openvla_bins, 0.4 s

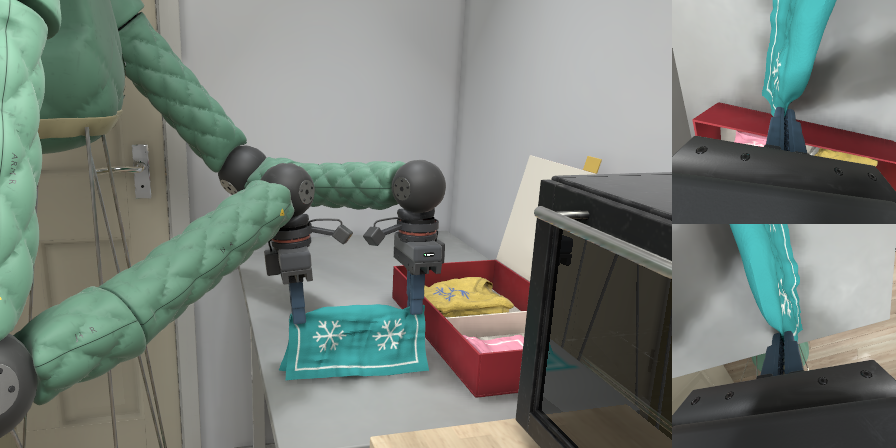R -62 150 992, 8 97 23, 17 21 -96, 4. L 136 141 1035, 0 98 21, -21 -21 95, 3. Base. Camera 506, 1 -97 -26

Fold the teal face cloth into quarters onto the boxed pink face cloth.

126 113 101 124 124 120 9 132 113 102 123 128 127 8 128 128 128
